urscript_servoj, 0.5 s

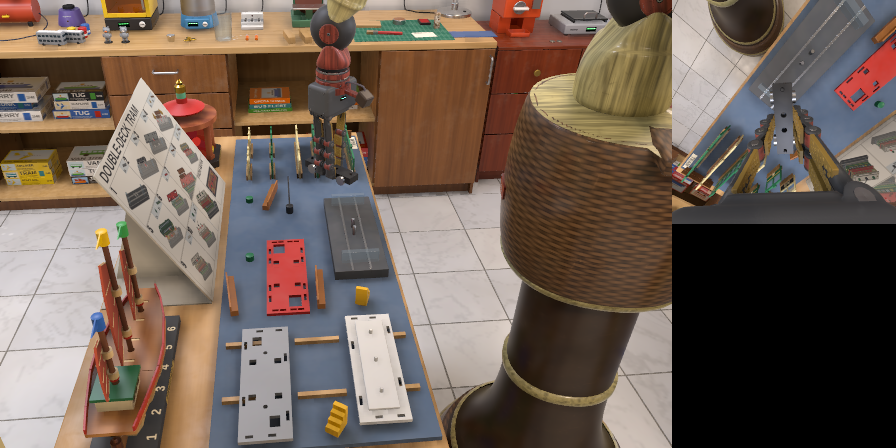R joints 2 22 41 92 -1 24 29, 547 -19 128, 0 -1 -100, 50 87 -1, 27. Torso joints 418. Base. Camera 362 1057 711, 13 -82 -56, -99 -17 1
servoj([0.0340, 0.3901, 0.7182, 1.6113, -0.0191, 0.4160, 0.5030])
rq_move(203)
set_torso([0.418])
set_base([0.000, 0.000, 0.0000])

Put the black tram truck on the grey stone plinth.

servoj([-0.1402, 0.3303, 0.7758, 1.7122, -0.0030, 0.3214, 1.3658])
rq_move(227)
